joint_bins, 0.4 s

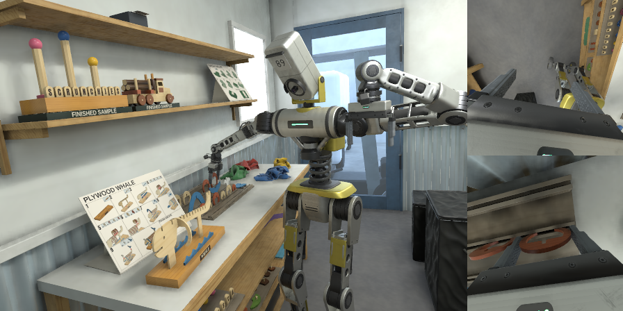R joints 105 128 -126 47 -78 54 -11, -72 -773 59, 7 -20 -98, -94 -34 1, 93. L joints 163 85 -124 131 -59 115 -129, 249 328 390, 0 0 -100, 0 -100 0, 110. Torso joints 477. Base. Camera 1206 692 553, -70 -69 -18, -69 72 -9

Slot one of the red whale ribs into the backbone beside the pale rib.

77 144 176 181 126 144 151 192 129 126 129 126 130 129 128 255 125 128 128 128
